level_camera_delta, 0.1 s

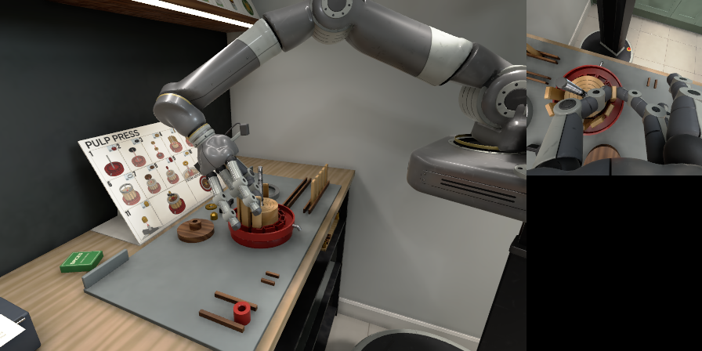R -27 293 632, 63 76 -16, -21 -4 -98, 3, tips 0 -15 175, 30 96 176, 0 11 177, -30 94 176. Base. Camera 429, -1 35 94, 100 2 0

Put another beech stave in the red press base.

R500510500500500500497t500512495i500500500m500479490 B500500500
